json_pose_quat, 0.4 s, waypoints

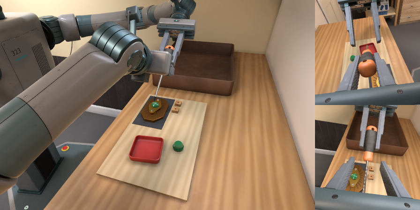R 615 -101 1011, 18 83 -53, 98 -21 0, 62. L 631 -30 1010, -19 -84 -51, -98 22 1, 33. Base. Camera 674 -621 1256, -10 81 -58, 99 11 -2
{"right": {"position": [0.615, -0.101, 1.011], "rotation": [0.304, -0.680, -0.549, -0.378], "gripper": 0.062}, "left": {"position": [0.631, -0.030, 1.010], "rotation": [0.387, 0.544, -0.678, 0.307], "gripper": 0.033}, "base": [0.000, 0.000, 0.000]}

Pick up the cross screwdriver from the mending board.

{"right": {"position": [0.605, -0.147, 1.028], "rotation": [0.305, -0.680, -0.550, -0.378], "gripper": 0.065}, "left": {"position": [0.631, -0.030, 1.011], "rotation": [0.388, 0.544, -0.677, 0.308], "gripper": 0.000}}
